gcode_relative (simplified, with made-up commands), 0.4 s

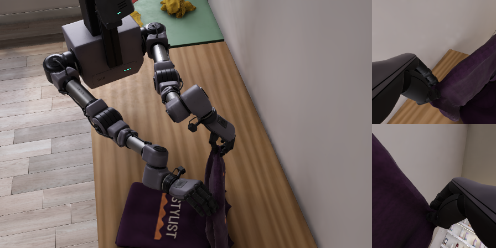R 889 -9 306, 86 32 -40, 35 20 91, 3, tips 17 36 125, 21 54 127, 5 54 127, -11 48 122, -28 49 109. L 725 123 307, 5 -11 -99, -67 -74 5, 3, tips 13 -35 125, 21 -53 126, 5 -53 127, -11 -48 122, -28 -48 109. Base. Camera 1371 -371 1370, -57 32 -75, 49 87 0

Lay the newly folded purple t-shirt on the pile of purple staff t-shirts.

T1 G91 G1 X-6.2 Y-22.0 Z-15.7 A-1.1 B2.0 C1.7 S0.0
T2 G91 G1 X-6.5 Y-21.9 Z-15.6 A-6.2 B1.9 C-0.1 S0.0
